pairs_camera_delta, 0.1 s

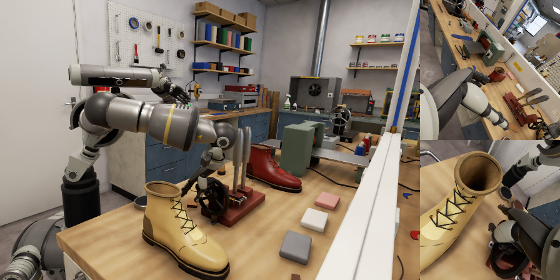R -19 176 698, 18 98 7, -78 11 61, 53, tips 19 59 91, 23 122 80, 4 129 86, -8 26 75, -17 31 79. L -144 -213 1184, 32 60 -74, -82 -23 -53, 81, tips 13 10 103, 18 -89 104, 3 -89 105, -11 -90 102, -24 -88 86. Camera 441, 5 -97 -23

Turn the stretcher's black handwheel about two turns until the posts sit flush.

R: position x=+6 y=+3 z=-4 rotation rx=-0.1 ry=+1.4 rz=+1.1 grip=-4 thumb thumb_x=-1 thumb_y=+4 thumb_z=-3 index index_x=+0 index_y=+0 index_z=+0 middle middle_x=+0 middle_y=+2 middle_z=-3 ring ring_x=+0 ring_y=+0 ring_z=+0 little little_x=+3 little_y=-3 little_z=-2 | L: position x=+1 y=+0 z=+0
